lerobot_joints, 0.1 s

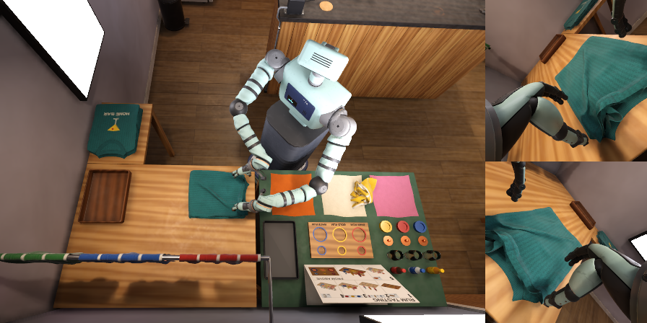R joints 84 7 -89 73 87 -113 159, 484 58 117, 0 0 -100, 82 -57 0, 70, tips 13 -2 104, 17 81 105, 3 80 105. L joints 46 34 -28 72 79 -74 3, 598 198 115, 0 1 -100, -76 64 0, 70, tips 13 2 104, 18 -81 105, 3 -81 105. Torso joints 316. Base. Camera 826 373 1495, -27 -26 -93, -77 64 4
{"right_j1.pos": 84.0, "right_j2.pos": 7.3, "right_j3.pos": -88.7, "right_j4.pos": 73.1, "right_j5.pos": 87.2, "right_j6.pos": -112.8, "right_j7.pos": 159.4, "right_grip.pos": 87, "right_thumb_x.pos": 12.7, "right_thumb_y.pos": -1.9, "right_thumb_z.pos": 104.4, "right_index_x.pos": 17.4, "right_index_y.pos": 80.6, "right_index_z.pos": 104.9, "right_middle_x.pos": 3.3, "right_middle_y.pos": 80.4, "right_middle_z.pos": 105.2, "left_j1.pos": 46.2, "left_j2.pos": 34.2, "left_j3.pos": -28.2, "left_j4.pos": 71.6, "left_j5.pos": 78.7, "left_j6.pos": -73.8, "left_j7.pos": 3.0, "left_grip.pos": 87, "left_thumb_x.pos": 12.6, "left_thumb_y.pos": 2.3, "left_thumb_z.pos": 104.3, "left_index_x.pos": 17.8, "left_index_y.pos": -80.5, "left_index_z.pos": 105.5, "left_middle_x.pos": 3.5, "left_middle_y.pos": -80.6, "left_middle_z.pos": 105.2, "t1.pos": 315.7, "forward.pos": 0.0, "left.pos": 0.0, "turn_left.pos": 0.0}

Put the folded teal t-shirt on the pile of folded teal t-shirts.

{"right_j1.pos": 84.0, "right_j2.pos": 7.5, "right_j3.pos": -88.7, "right_j4.pos": 73.2, "right_j5.pos": 87.1, "right_j6.pos": -112.7, "right_j7.pos": 159.3, "right_grip.pos": 87, "right_thumb_x.pos": 12.8, "right_thumb_y.pos": -2.0, "right_thumb_z.pos": 104.4, "right_index_x.pos": 17.4, "right_index_y.pos": 80.7, "right_index_z.pos": 104.9, "right_middle_x.pos": 3.3, "right_middle_y.pos": 80.6, "right_middle_z.pos": 105.2, "left_j1.pos": 46.3, "left_j2.pos": 34.1, "left_j3.pos": -28.2, "left_j4.pos": 71.5, "left_j5.pos": 78.7, "left_j6.pos": -73.8, "left_j7.pos": 3.1, "left_grip.pos": 87, "left_thumb_x.pos": 12.8, "left_thumb_y.pos": 2.5, "left_thumb_z.pos": 104.4, "left_index_x.pos": 17.8, "left_index_y.pos": -80.2, "left_index_z.pos": 105.6, "left_middle_x.pos": 3.4, "left_middle_y.pos": -80.8, "left_middle_z.pos": 105.2, "t1.pos": 315.7, "forward.pos": 0.0, "left.pos": 0.1, "turn_left.pos": 0.0}
